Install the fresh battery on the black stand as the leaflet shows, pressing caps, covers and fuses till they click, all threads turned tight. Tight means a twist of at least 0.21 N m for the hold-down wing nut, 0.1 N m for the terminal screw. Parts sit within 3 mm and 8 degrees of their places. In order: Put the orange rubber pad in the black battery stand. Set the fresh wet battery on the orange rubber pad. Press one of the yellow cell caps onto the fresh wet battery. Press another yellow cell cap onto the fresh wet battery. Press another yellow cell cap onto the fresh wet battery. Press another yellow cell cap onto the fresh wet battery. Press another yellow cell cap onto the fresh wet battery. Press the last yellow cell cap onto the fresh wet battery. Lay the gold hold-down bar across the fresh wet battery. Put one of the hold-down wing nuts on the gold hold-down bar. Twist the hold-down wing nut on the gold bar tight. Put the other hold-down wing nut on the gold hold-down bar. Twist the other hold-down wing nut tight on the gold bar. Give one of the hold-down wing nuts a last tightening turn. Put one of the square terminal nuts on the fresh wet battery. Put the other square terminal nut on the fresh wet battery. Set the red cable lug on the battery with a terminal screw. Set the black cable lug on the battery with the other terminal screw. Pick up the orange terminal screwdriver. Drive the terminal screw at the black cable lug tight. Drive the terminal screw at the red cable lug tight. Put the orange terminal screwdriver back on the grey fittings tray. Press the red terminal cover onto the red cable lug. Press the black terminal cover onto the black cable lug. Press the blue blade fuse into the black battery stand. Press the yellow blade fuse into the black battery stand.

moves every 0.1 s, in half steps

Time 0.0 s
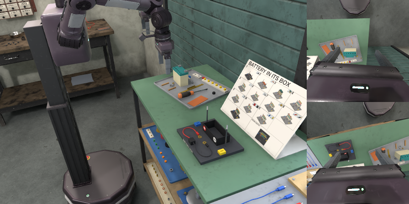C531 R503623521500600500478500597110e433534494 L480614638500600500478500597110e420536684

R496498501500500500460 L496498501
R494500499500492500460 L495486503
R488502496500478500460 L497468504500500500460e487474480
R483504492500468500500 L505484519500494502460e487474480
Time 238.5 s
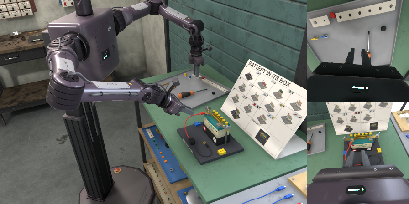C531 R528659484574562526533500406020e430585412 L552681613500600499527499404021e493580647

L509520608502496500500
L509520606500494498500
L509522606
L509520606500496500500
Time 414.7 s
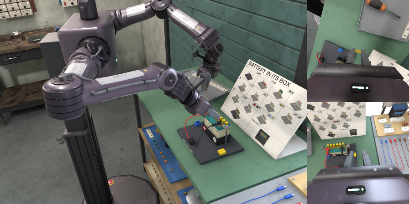C531 R546639446567571522531500405025e438577389 L551661536486598516577500564018e505565569

L495498505
hold
L497500506
hold
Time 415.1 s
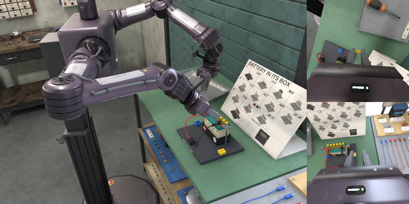C531 R546639447567571522531500405025e438577389 L550661537486598516577500564018e505565569

hold
B501498496
B504490484
B509480467
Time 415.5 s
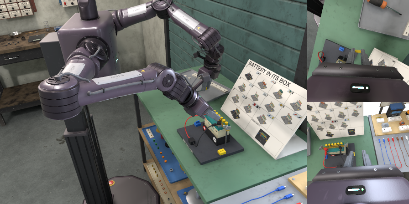C531 R545638441568571520528499404025e436577387 L552661531487598516579501562018e506565566

B513471451
B515464440
B516460435
B516460435
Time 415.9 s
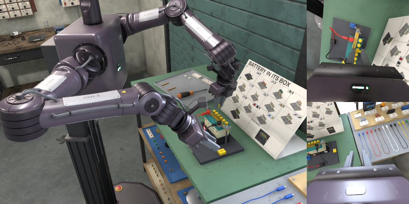C531 R536639401570571507510500401025e420577371 L559662488490598519589500546018e519566535

B515464439
B512470448
B509478462
B505487479
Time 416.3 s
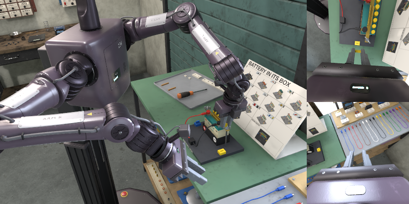C531 R523639375570571498497500400025e402577359 L558661458493598520594500534018e527565506

hold
hold
hold
hold
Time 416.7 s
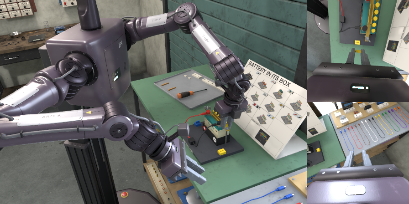C531 R522638375570571497496500400025e401577358 L558661457493598519594501533018e527565504

hold
hold
hold
hold
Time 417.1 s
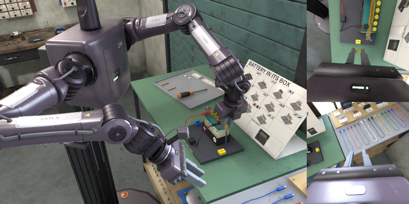C531 R522639373570571497496500400025e400577358 L558661456493598520594500533018e527565503

hold
hold
R498498502 L499516508
L499538510
